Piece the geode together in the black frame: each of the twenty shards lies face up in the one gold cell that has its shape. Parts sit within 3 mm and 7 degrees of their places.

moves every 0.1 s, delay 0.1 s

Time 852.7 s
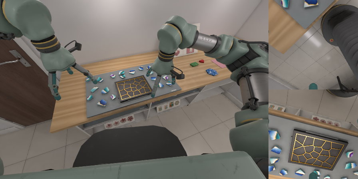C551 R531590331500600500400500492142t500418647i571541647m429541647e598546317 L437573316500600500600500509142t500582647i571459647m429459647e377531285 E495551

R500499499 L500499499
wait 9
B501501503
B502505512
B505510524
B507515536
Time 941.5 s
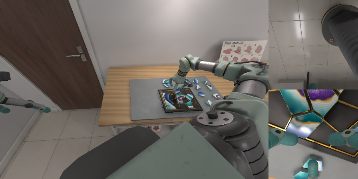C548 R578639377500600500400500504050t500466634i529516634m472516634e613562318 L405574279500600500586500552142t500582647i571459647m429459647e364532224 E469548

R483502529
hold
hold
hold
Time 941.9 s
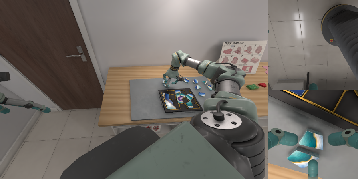C548 R571640390500600499400500503050t500466634i529516634m472516634e603569327 L405574279500600500586500552142t500582647i571459647m429459647e364532224 E469548

hold
R500499499
R499496499500495500500t500497505i507505509m493505509
R498490500501486502500t500484512i510506510m489507511
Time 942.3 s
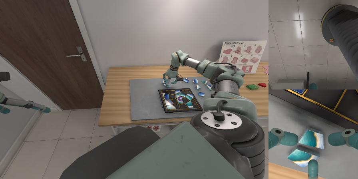C548 R571640390500600500400500503050t500466634i529516634m472516634e602569328 L405574279500600500586500552142t500582647i571459647m429459647e364532224 E469548

R497486500502470503500t500480511i516510509m483510509
R496486500503453505500t500482506i515509505m485509505
R494490500504440506500t500491501
R493494500506434507500
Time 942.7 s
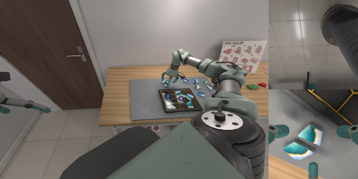C548 R571637391497600501403497476088t500447647i545526646m455526646e604568327 L405574279500600500586500552142t500582647i571459647m429459647e364532224 E469548

R493496501508431506500t500497500
R493497501509431506500t500498500m499500500
R493498501511431506500
R493498501512431506500
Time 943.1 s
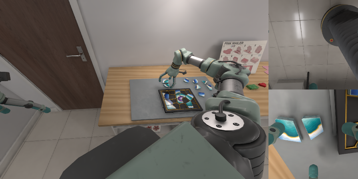C548 R568636391488599503446496416099t500442647i550529647m450529647e605566326 L405574279500600500586500552142t500582647i571459647m429459647e364532224 E469548

R494499501513437505500
R495499500512448504500
R496503500509464502500
R498511499
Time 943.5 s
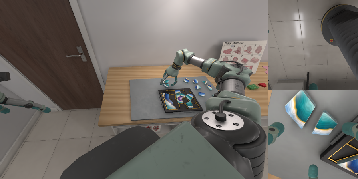C548 R566636392480598504514507401100t500442647i550529647m450529647e605566326 L405574279500600500586500552142t500582647i571459647m429459647e364532224 E469548

R498516499
R499517499
R498512499
R497506499
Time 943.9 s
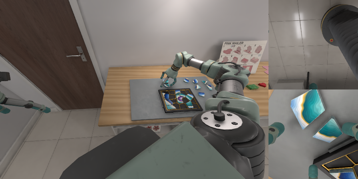C548 R565641393478597504531511406100t500442647i550529647m450529647e605568326 L405574279500600500586500552142t500582647i571459647m429459647e364532224 E469548

R493501499
R489499500
R485498501
R483498502
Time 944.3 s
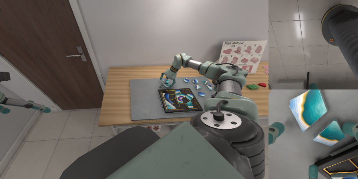C548 R563643393478597505531511405100t500442647i550529647m450529647e604569326 L405574279500600500586500552142t500582647i571459647m429459647e364532224 E469548

R483498502
R484498502
R485498501
R488498501
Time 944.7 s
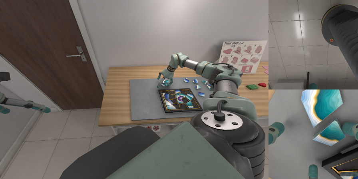C548 R558643394478597505531511405100t500442647i550529647m450529647e601570328 L405574279500600500586500552142t500582647i571459647m429459647e364532224 E469548

R492497500
R497497499
R500490498
R501478498
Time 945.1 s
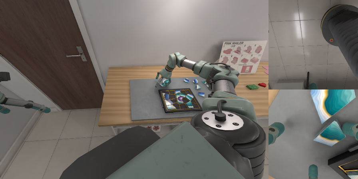C548 R555642394478597505531511405100t500442647i550529647m450529647e600571329 L405574279500600500586500552142t500582647i571459647m429459647e364532224 E469548

R501474498
R501479498
R500489498
hold
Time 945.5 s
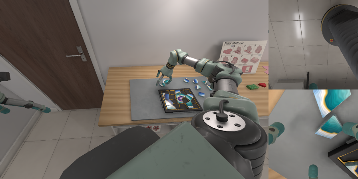C548 R556636394478597505531512405100t500442647i550529647m450529647e601568329 L405574279500600500586500552142t500582647i571459647m429459647e364532224 E469548

hold
hold
R502500498499501498500t500509500i493496500m507496500
R505503497498503494500t500513500i490494500m510494500
R510507495497506489500i490494500m510494500
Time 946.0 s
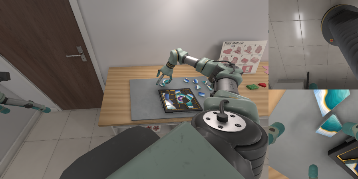C548 R556636394479598504531511405097t500444647i549528647m451528647e601568329 L405574279500600500586500552142t500582647i571459647m429459647e364532224 E469548

R513510494496509485500t500506500i490494496m510494495
R513509494496509485500t500509493i490494491m510494490
R511507495497507487500t500511489i489494488m511494487
R507503496498504491500t500512488i491495490m506497493
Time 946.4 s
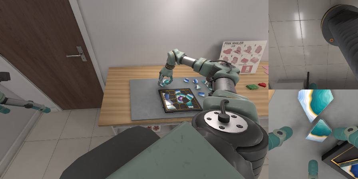C548 R560639393492600502524503403066t500457645i535520643m465520642e599568331 L405574279500600500586500552142t500582647i571459647m429459647e364532224 E469548

Rt500504495i496498494m504498495
R501499498500501498500t500500499i498499497m503498498
hold
Rt500501498m501499499
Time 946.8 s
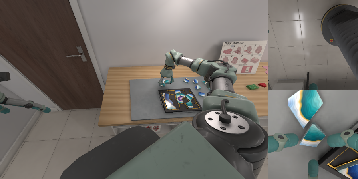C548 R562640392500600500520500402048t500467635i527516633m473516633e597568332 L405574279500600500586500552142t500582647i571459647m429459647e364532224 E469548

Rt500504497
Rt500502500i496498499m504498499
Rt500501500i499500500m500501500
R500498497t500501499i498499499m502499499
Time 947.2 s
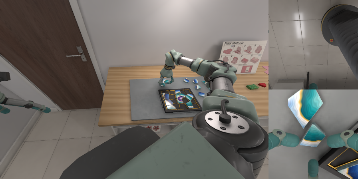C548 R562640392500600500520500402044t500469633i526515632m474515632e597569332 L405574279500600500586500552142t500582647i571459647m429459647e364532224 E469548

Ri501500501m498501501
hold
Rm499501501
hold
